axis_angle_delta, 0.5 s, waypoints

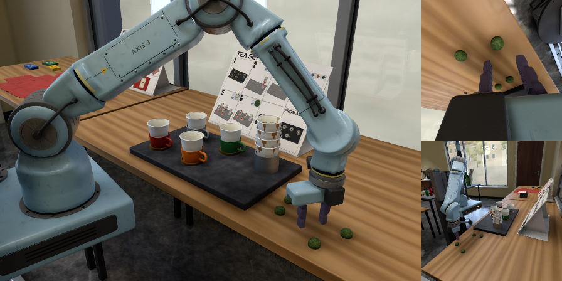R 480 -376 40, -1 0 -100, -93 37 1, 39. Base. Camera -80 -750 505, 54 74 -41, 80 -59 -1

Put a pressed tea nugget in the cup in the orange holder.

position: 0.2 -1.2 -1.1; rotation: -0.68 -0.73 0.05 0.4
base: 0.0 0.0 0.0
